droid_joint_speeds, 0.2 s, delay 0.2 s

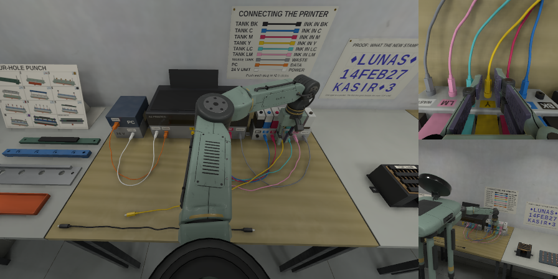R joints -4 98 96 70 -100 -87 -66, 767 -323 44, 0 0 -100, -1 100 0, 22. Torso joints 618. Base. Head 0 45. Camera 237 0 570, 71 0 -71, 0 -100 0

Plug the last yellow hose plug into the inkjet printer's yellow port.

[-0.30, 0.24, -0.06, 0.47, -0.20, -0.03, -0.21, 0.58, -0.002, 0.000, 0.000, 0.00, 0.00, 0.00]
